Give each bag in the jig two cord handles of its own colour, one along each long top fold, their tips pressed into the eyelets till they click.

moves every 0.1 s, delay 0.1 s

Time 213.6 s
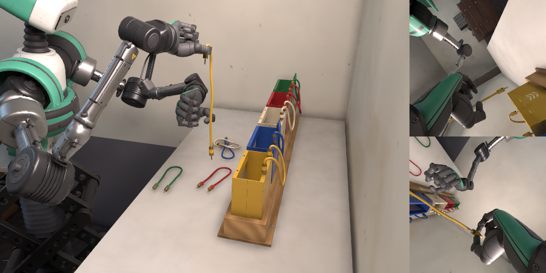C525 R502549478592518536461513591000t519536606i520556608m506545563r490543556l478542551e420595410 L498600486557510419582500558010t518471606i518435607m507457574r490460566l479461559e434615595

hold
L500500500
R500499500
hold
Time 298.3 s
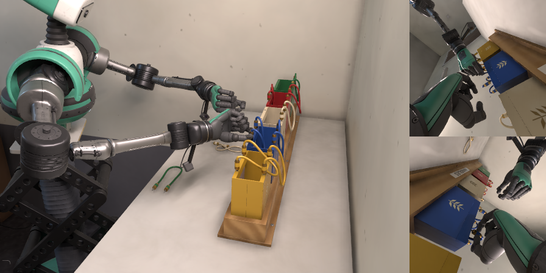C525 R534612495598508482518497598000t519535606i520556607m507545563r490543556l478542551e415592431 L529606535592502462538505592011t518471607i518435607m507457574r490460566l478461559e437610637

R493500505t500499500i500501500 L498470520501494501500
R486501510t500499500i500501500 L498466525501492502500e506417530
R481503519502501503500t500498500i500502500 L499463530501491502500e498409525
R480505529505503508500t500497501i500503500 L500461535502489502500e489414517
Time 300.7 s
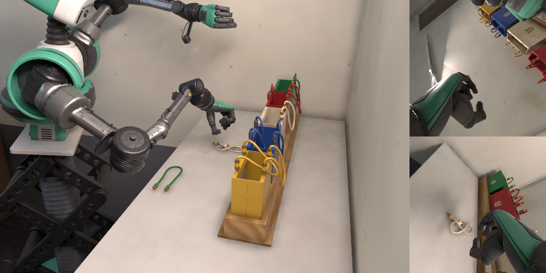C525 R514641561520597490564494577010t517529606i518565608m507543574r490540566l479539560e451613474 L526552596599511505495500600011t518471607i518435607m507457574r490460566l478461559e406538662

R501519520508505514500
R501517514506504511500
R500513509504503507500 L499500500
R500510504503502505500
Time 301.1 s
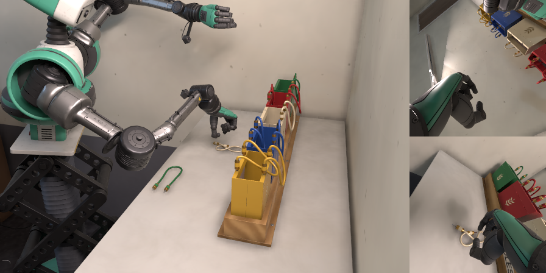C525 R514649568503600499569499572010t517529606i518565608m507543574r490540566l479539560e452616481 L526552596599511505495500600011t518471607i518435607m507457574r490460566l478461559e406538662

R500506501
R500502500501500501500
hold
hold
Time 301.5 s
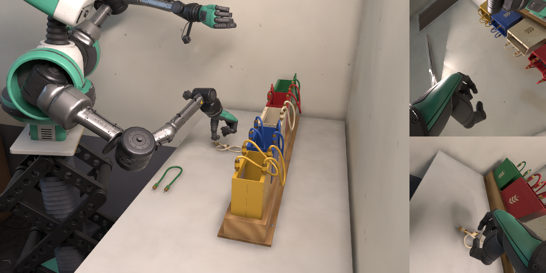C525 R514650569500600500570500572010t517529606i518565608m507543574r490540566l479539560e452616481 L526552596599511505495500600011t518471607i518435607m507457574r490460566l478461559e406538662

hold
R496503506500498500500
R493508511500497500500
R491513514499496500500
R492516512499496500500
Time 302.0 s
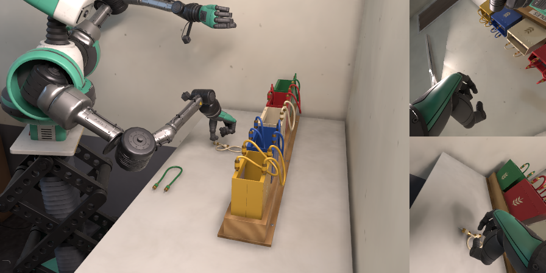C525 R511653572500600500567500574010t517529606i518565608m507543574r490540566l479539560e451618483 L526552596599511505495500600011t518471607i518435607m507457574r490460566l478461559e406538662

R495517508500497500500
R497515504
R499511501
R500508500
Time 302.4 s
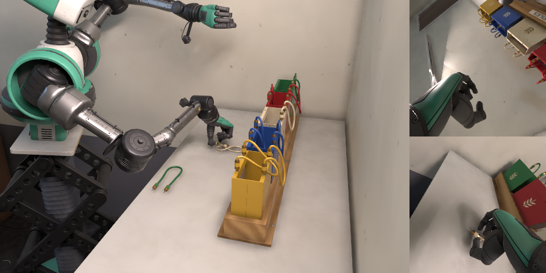C525 R510660574500600500565500576010t517529606i518565608m507543574r490540566l479539560e450620485 L526552596599511505495500600011t518471607i518435607m507457574r490460566l478461559e406538662

R500504500
hold
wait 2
R500500500
R500502500
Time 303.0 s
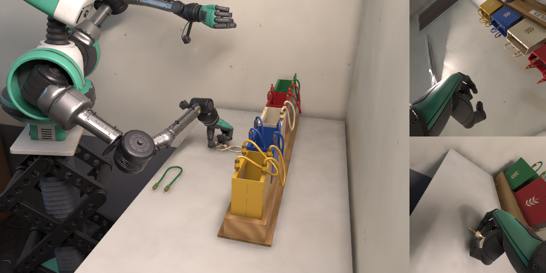C525 R510661574500600500565500576010t517529606i518565608m507543574r490540566l479539560e450620485 L526552596599511505495500600011t518471607i518435607m507457574r490460566l478461559e406538662

R500503500
R500504500
R499504499
R499499500
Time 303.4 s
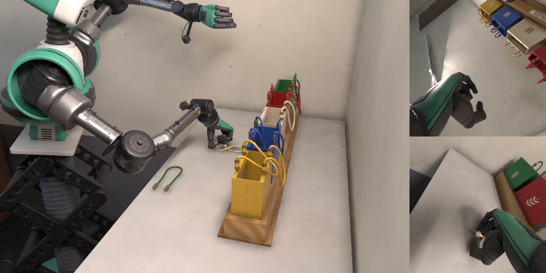C525 R510662574501600500565499576010t517529606i518564607m507543574r490540566l479539560e450621485 L526552596599511505495500600011t518471607i518435607m507457574r490460566l478461559e406538662

Ri499501501
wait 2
R500500499i500501501
hold
Rt500504500i500497500
Rt500505500i500495500
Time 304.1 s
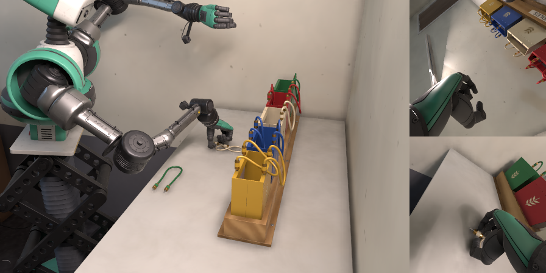C525 R510661574500600500565500576010t517529606i518565608m507543574r490540566l479539560e450620485 L526552596599511505495500600011t518471607i518435607m507457574r490460566l478461559e406538662

hold
Ri500495500
Ri500495500
Rt500501500
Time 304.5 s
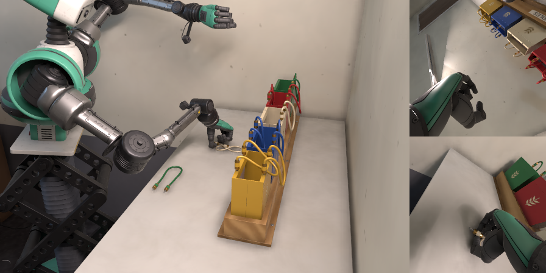C525 R510661574500600500565500576003t517534606i518560608m507543574r490540566l479539560e450620485 L526552596599511505495500600011t518471607i518435607m507457574r490460566l478461559e406538662

Rt500498500i500499500
Rt500501499i500498499m500500499r500500499l500500499
Rt501504498i501496498m500500497r500500497l500500497
R500501500t501506497i501496497l501500497
